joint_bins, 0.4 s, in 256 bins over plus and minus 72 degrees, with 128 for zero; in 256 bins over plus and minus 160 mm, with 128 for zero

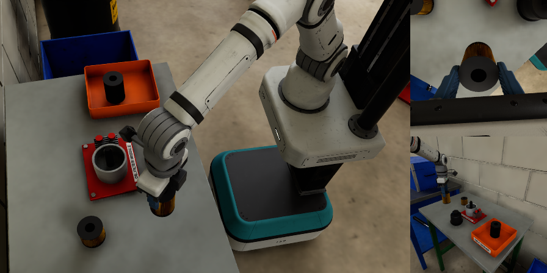R joints -35 32 83 0 64 -104, 552 337 154, 0 0 -100, -66 -75 0, 56. Torso joints 465. Camera 605 702 906, -19 -54 -82, -98 20 10

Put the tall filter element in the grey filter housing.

143 128 119 128 137 113 106 128
